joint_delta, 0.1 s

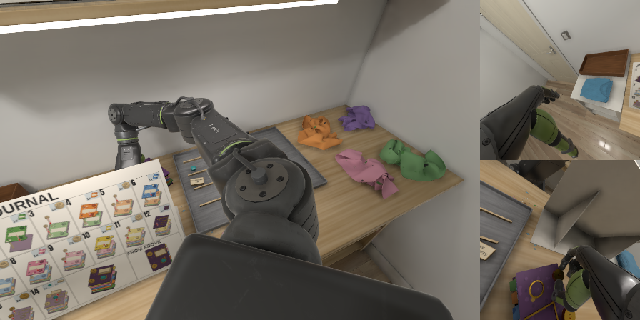R joints 71 51 -82 43 115 -95 -123, 476 -440 70, 2 -6 -100, -38 92 -7, 10, tips 16 30 107, 19 65 109, 6 45 69, -10 42 62, -22 40 56. L joints 126 44 -82 88 89 -98 44, 498 221 523, 0 0 -100, -100 0 0, 96, tips 15 12 123, 21 -106 124, 4 -106 125, -13 -107 122, -28 -104 102. Torso joints 451. Base. Head -75 45. Camera 45 -80 623, 18 -69 -70, -97 -26 0

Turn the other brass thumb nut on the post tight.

R499501500503500501501501t501497499i498501499m500500499r500500500l501500500 B500500500
